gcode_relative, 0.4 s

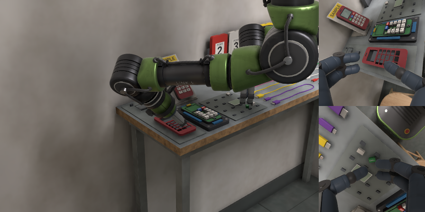R 370 -75 26, 4 -5 -100, -68 73 -6, 13, tips 0 -15 129, 12 14 131, -12 14 130. L 396 221 84, 55 -66 -52, -80 -24 -54, 40, tips 0 29 130, 12 -28 131, -12 -28 131. Base. Camera -349 811 534, 72 -54 -42, -61 -79 -3

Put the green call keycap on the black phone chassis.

T1 G91 G1 X-0.6 Y0.2 Z-15.7 A0.0 B0.1 C-0.3 S13.1
